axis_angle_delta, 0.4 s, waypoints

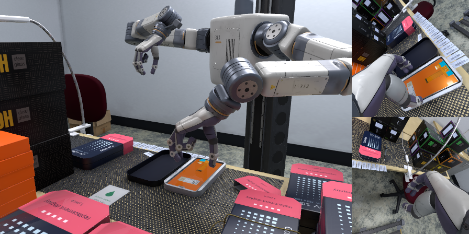R 410 -110 914, 0 0 -100, 100 0 0, 24, tips 15 27 124, 24 66 125, 6 66 125, -10 40 66, -21 39 60. L 494 377 754, 2 0 -100, -56 83 -1, 70, tips 15 -2 124, 24 -88 125, 6 -86 125, -10 -40 66, -21 -39 60. Base. Camera 827 926 1026, -44 -86 -26, -89 46 -1

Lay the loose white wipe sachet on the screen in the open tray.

right position: 0.0 0.0 0.0; gripper: 2.4; thumb: 0.0 0.0 0.0; index: 0.0 0.0 0.0; middle: 0.0 0.0 0.0; ring: 0.0 0.0 0.0; little: 0.0 0.0 0.0
left position: 0.0 -0.1 2.4; rotation: -0.51 0.76 -0.40 0.1; gripper: 6.4; thumb: -0.1 -0.4 0.1; index: 0.0 0.2 0.1; middle: 0.0 0.0 0.0; ring: 0.0 0.0 0.0; little: 0.0 0.0 0.0
base: 0.0 0.0 0.0
